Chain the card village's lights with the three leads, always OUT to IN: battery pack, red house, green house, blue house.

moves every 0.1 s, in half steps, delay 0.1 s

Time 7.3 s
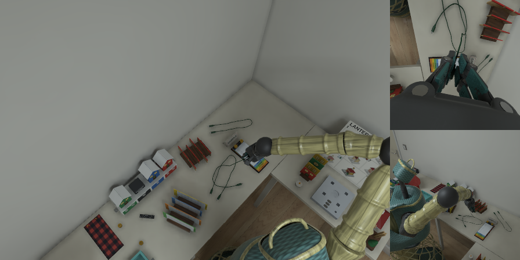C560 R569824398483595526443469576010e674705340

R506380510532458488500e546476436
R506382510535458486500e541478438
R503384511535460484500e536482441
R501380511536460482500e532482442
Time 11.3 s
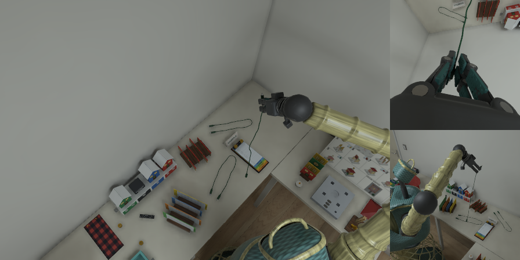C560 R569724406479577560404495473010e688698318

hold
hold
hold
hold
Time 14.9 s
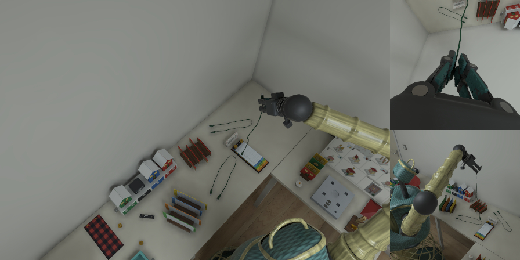C560 R569724406479577560404495473010e688698318

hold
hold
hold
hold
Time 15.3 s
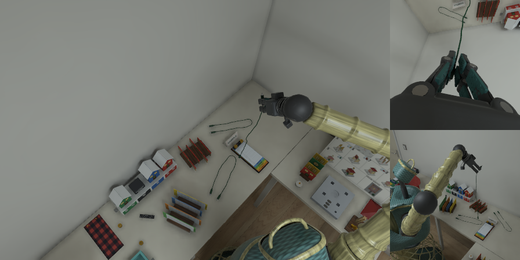C560 R569724406479577560404495473010e688698318

B500500501
B500500509
B500500522
B500500536
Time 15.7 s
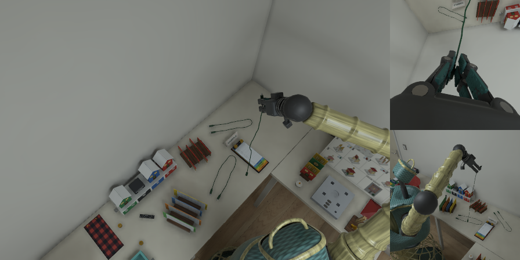C560 R567724405478577560404495471010e686698321

R493502502 B500500549
R494500500 B500500560
B500500567
B500500572
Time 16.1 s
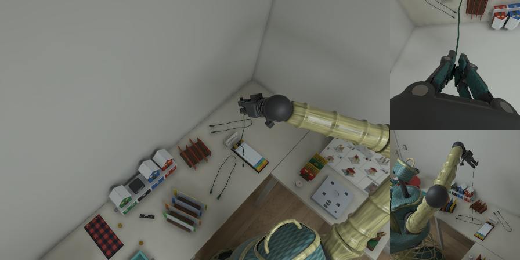C560 R541724402469577556410495457010e671698339

B500500573
B500500570
R499500498 B500500565
B500500557
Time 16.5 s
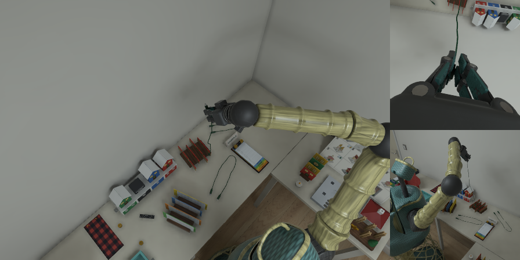C560 R508724391458577548421495439010e649698357

B500500546
R502498501 B500500533
R504498501 B500500518
hold
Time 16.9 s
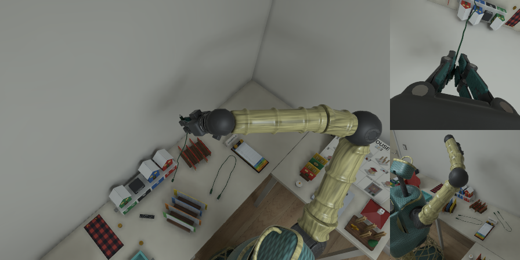C560 R490724381452577542429495429010e637698364

R504500499
hold
hold
hold
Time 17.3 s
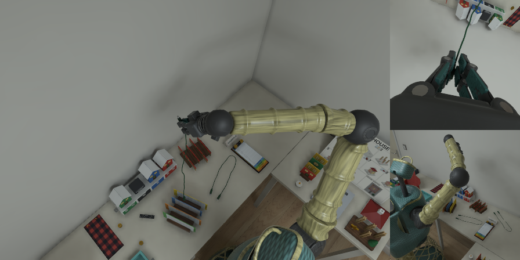C560 R491724381452577542430495429010e638698364

R500498500
hold
hold
hold
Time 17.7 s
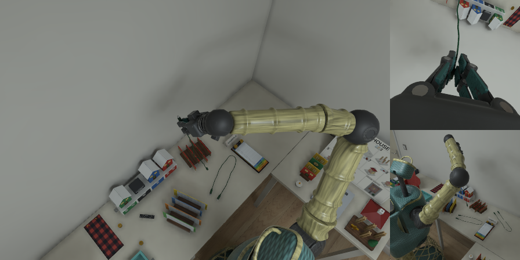C560 R491724381452577542430495429010e638698364

hold
hold
hold
hold
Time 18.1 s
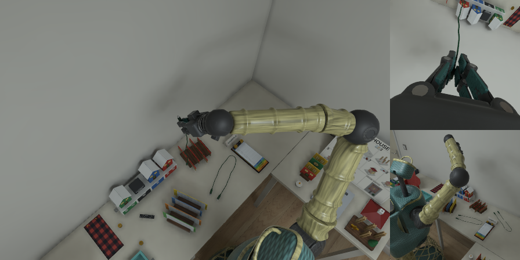C560 R491724381452577542430495429010e638698364

hold
hold
hold
hold
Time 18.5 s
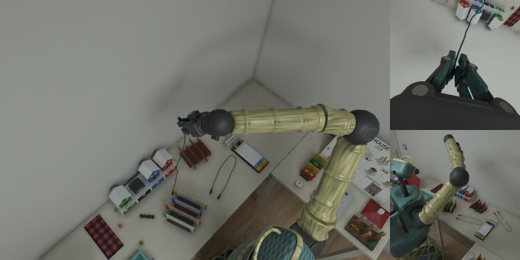C560 R491724381452577542430495429010e638698364

hold
R500502500
R502520509
R506544518
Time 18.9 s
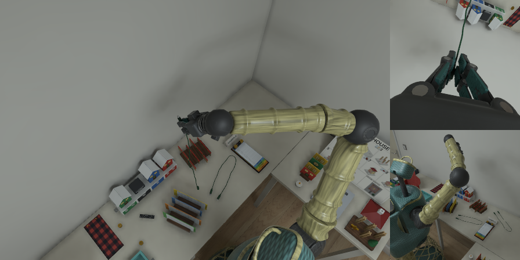C560 R491725381452577542430495429010e638699365

R511572530
R513590538
R506602539
R495608534
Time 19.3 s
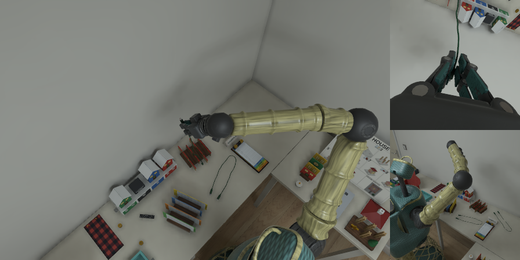C560 R493741388452577542430495429010e641705372

R475610523497500497500e473516526
R460606510495500495500
R446602500492500490500
R437598494489500487500
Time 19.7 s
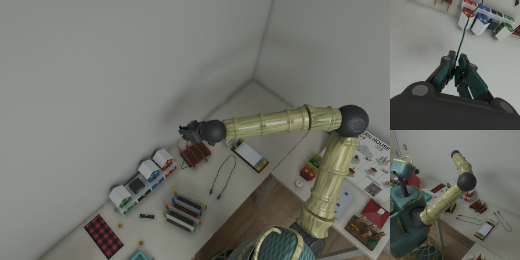C560 R487765393454579540430495429010e631707377

R432596490486498484500
R433594487484498481500
R435594479482500481500
R437594471480500480500
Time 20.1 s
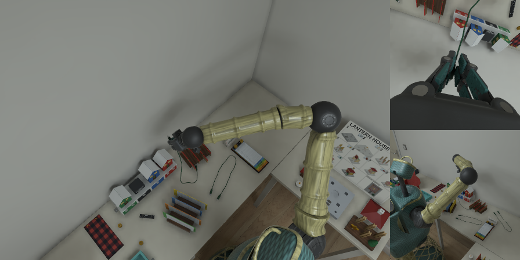C560 R473787391465589530429497429010e608712383

R439594465481500478500e392532517
R442594460481500478500e391536513
R444592454481500478500e394544511
R445590450480500480500e396552510
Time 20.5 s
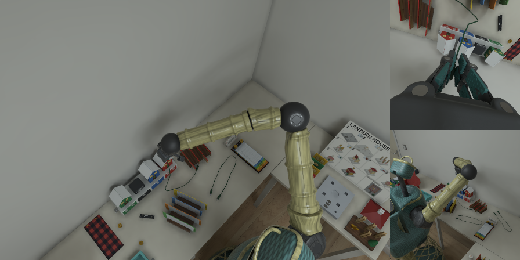C560 R459807383481597517429498430010e583720387

R445588448482498481500
R448588447482498481500
R448590445482500481500
R450590446484502483500e405566494
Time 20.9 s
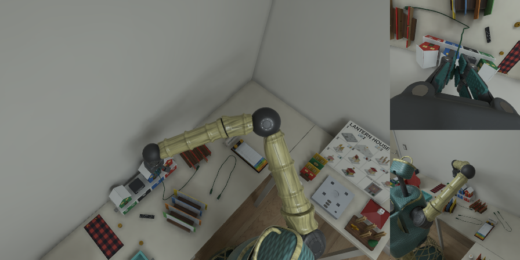C560 R448827371496600503429499430010e561734388

R457590441486500484500e414562490
R467592438487500486500e424562490
R477598444492500492500e438558492
R485604455497500497500e452554496
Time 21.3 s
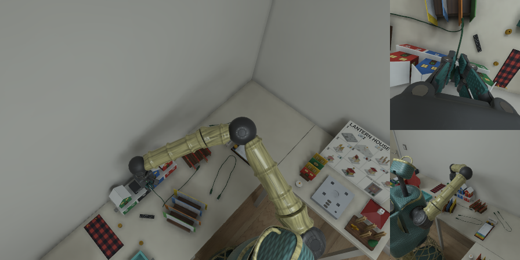C560 R439848358508599492429500430010e543748385

R493600473e465552501
R498594491e474548504
R499570498e482538504
R500546500e489524503
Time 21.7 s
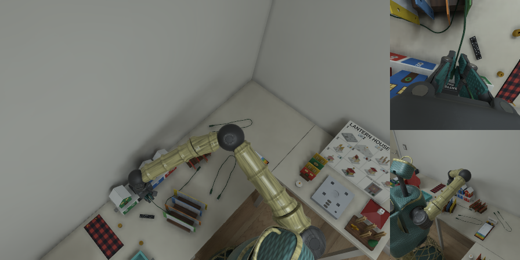C560 R438869353509599491429500430010e537758385

R500522500e494510500
R500510500
hold
hold
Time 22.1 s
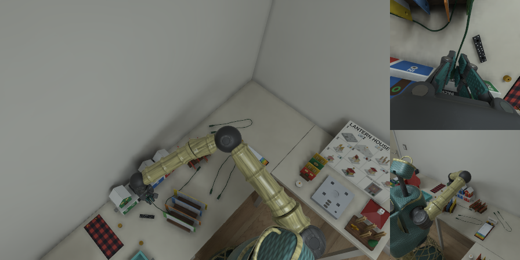C560 R437874353508599492429500430010e536760386

hold
R501516496
R502532494498500499500
R502536494
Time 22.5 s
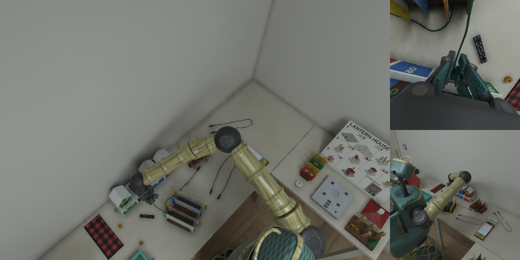C560 R438877353509599491429500430010e535762386

R501528496
R501516496
R499506498
hold
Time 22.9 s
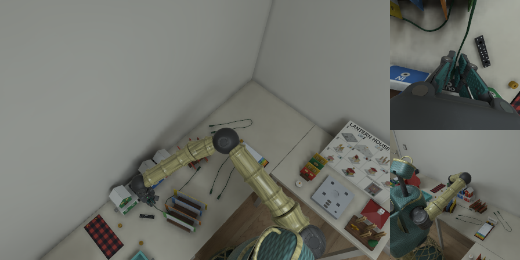C560 R437881352509599491429500430010e534765386

R501500498
hold
hold
R497500503
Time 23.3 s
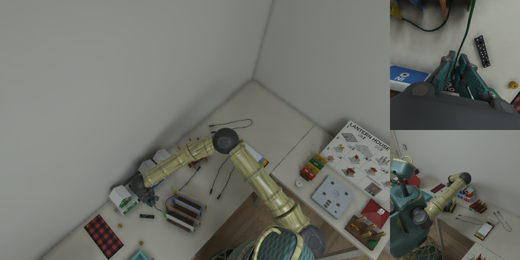C560 R438881352509599491429500430010e534765386

R494502507
R495502505
R495500505502500501500
R492500506
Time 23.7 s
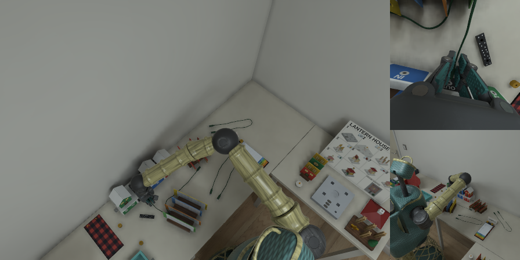C560 R436882353509599491429500430010e533766386

R492500506
R494500507
R494500507
R491500510e495502497
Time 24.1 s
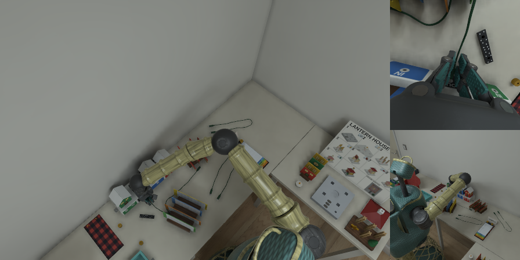C560 R435882355509599491429500430010e533767386

R486500513e493500494
R483498516
R482498520
R486500515
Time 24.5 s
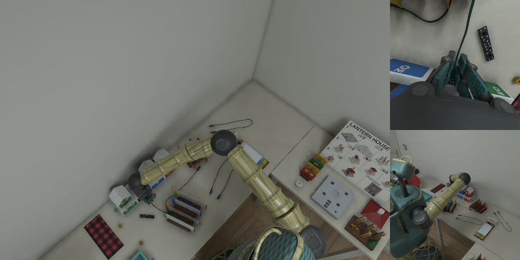C560 R434882356510599490429500430011e532768385

hold
R492500508
R495500505
R498498501
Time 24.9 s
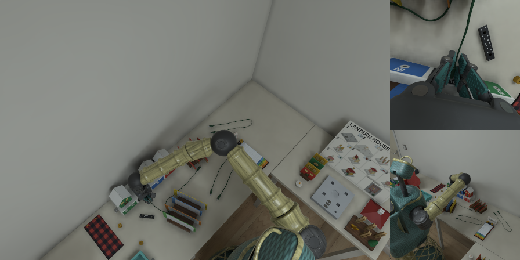C560 R434882356510599491429500430010e532768385

R499498502
hold
hold
R500498500502500501515
hold
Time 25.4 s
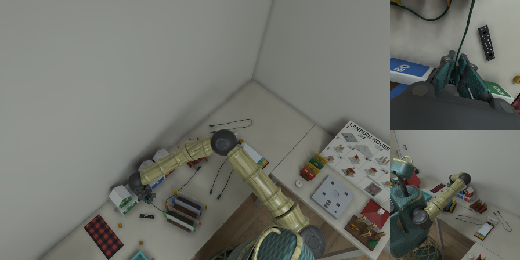C560 R434882356509599491429500430010e532767385

hold
hold
hold
hold
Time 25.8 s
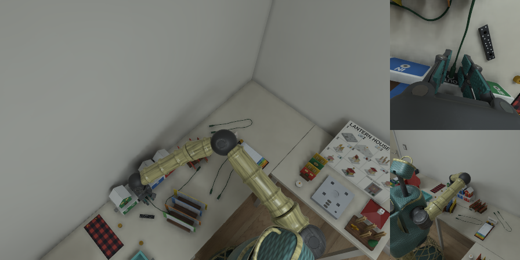C560 R434882356509599492429501430026e532767385

R501488498
R503464497
R507434498499510502514
R511408499503528505500e535426495
R531412506507542514500e557398494
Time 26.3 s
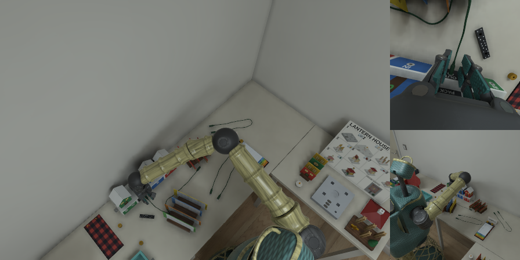C560 R435872356507599491425500434037e537757385

R561436518514552526500
R578464543516558535500
R574486565513562538500e584390481
R571502576507562529500e561412473
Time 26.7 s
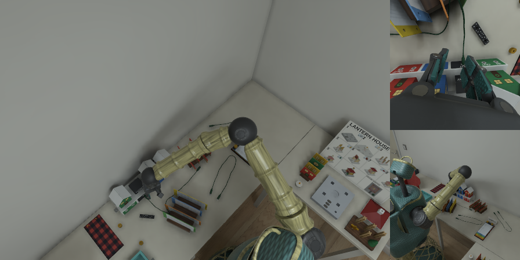C560 R448860363484599503406486468040e555732383

R577510578498560514500e549438480
R585516576492560500500
R594518576485560486500
R601524557482560475500e543512532
